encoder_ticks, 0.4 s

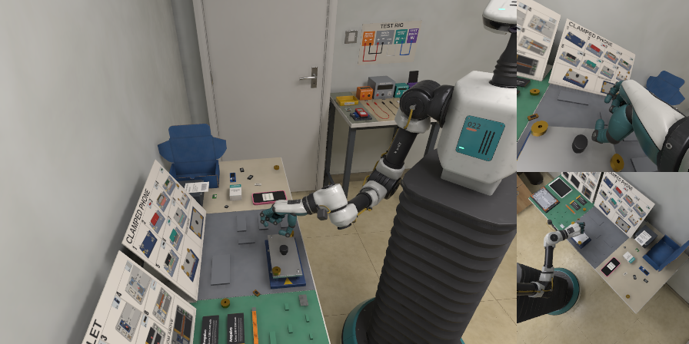R joints -4 11 108 -41 -63 75, 450 -393 121, 45 -23 -86, 42 -80 43, 23, tips 17 20 106, 16 73 108, 7 43 74, -10 40 66, -21 39 60. Torso joints 440. Base. Camera 991 143 839, -57 -62 -54, -71 70 -4
1998,2172,3275,1581,1334,2900,23,17,20,106,16,73,108,7,43,74,-10,40,66,-21,39,60,440,0,0,2048

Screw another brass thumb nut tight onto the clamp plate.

1993,2192,3159,1384,1533,3132,23,17,20,106,16,73,108,7,43,74,-10,40,65,-21,39,60,440,0,0,2048
